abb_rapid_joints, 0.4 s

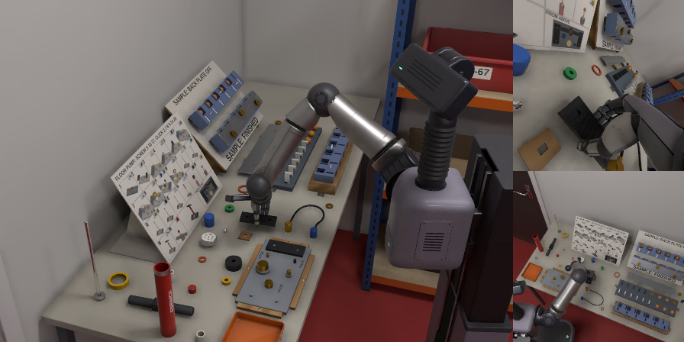R joints 129 30 10 105 94 62 -32, 450 -327 40, 0 0 -100, -9 -100 0, 39, tips 13 10 105, 17 61 105, 3 62 105, -10 60 102. Torso joints 701. Base. Camera 400 1149 1126, 3 -85 -53, -100 -4 0
MoveAbsJ [129.3,29.9,9.9,104.9,93.6,62.2,-31.7], vmax, fine, tool0;
g_MoveTo 39.1;
Set_thumb [13.3,9.8,104.7];
Set_index [17.1,61.5,105.2];
Set_middle [3.1,61.5,105.5];
Set_ring [-10.1,60.3,101.7];
Set_torso [701.5];
Set_base [0.0,0.0,0.0];

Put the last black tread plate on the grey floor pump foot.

MoveAbsJ [130.7,30.1,9.9,105.2,94.3,63.0,-32.7], vmax, fine, tool0;
g_MoveTo 24.5;
Set_thumb [13.3,25.7,102.7];
Set_index [16.9,51.9,103.4];
Set_middle [3.3,56.4,104.3];
Set_ring [-11.1,59.2,101.7];
Set_base [0.1,0.1,0.0];
